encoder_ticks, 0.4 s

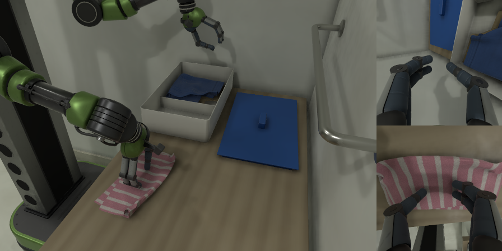R joints 1 2 78 41 -80 83, 474 -160 20, 3 0 -100, -4 -100 0, 49, tips 0 -34 145, 12 33 147, -12 33 147. L joints 22 -2 113 3 -104 -20, 533 358 220, 74 2 -67, -67 -2 -74, 27, tips 0 22 145, 12 -21 146, -12 -22 146. Torso joints 690. Base. Camera 785 -626 574, -28 76 -58, 94 34 -1
2064,2072,2938,2511,1133,2996,49,0,-34,145,12,33,147,-12,33,147,2298,2028,3332,2082,868,1826,27,0,22,145,12,-21,146,-12,-22,146,690,0,0,2048

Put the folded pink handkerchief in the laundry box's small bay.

2065,2075,2923,2512,1141,2988,49,0,-34,145,12,33,146,-12,33,147,2298,2029,3331,2082,868,1826,26,0,22,145,12,-21,147,-12,-21,146,690,0,0,2048
